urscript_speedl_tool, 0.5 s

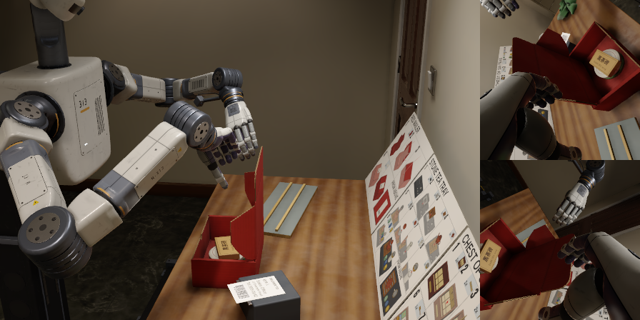R -47 459 1157, 38 90 22, 0 -23 97, 76, tips 15 1 124, 21 92 126, 4 92 126, -12 93 121, -26 90 109. L 1 533 1499, 35 93 -7, 8 4 100, 76, tips 15 -1 124, 21 -92 125, 4 -92 125, -13 -93 122, -28 -94 107. Base. Camera 786, -1 35 94, 100 2 0

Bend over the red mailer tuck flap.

speedl(in_tool([-0.117, 0.209, 0.054, -0.45, 0.21, 0.40]), a=5) # right
rq_move(54) # right
set_thumb([0.000, 0.000, 0.000]) # right
set_index([0.000, 0.000, 0.000]) # right
set_middle([0.000, 0.000, 0.000]) # right
set_ring([0.000, 0.000, 0.000]) # right
set_little([0.000, 0.000, 0.000]) # right
speedl(in_tool([-0.085, -0.044, -0.001, -0.21, 0.51, -0.90]), a=5) # left
rq_move(54) # left
set_thumb([0.000, 0.000, 0.000]) # left
set_index([0.000, 0.000, 0.000]) # left
set_middle([0.000, 0.000, 0.000]) # left
set_ring([0.000, 0.000, 0.000]) # left
set_little([0.000, 0.000, 0.000]) # left
set_base([0.000, 0.000, 0.000])
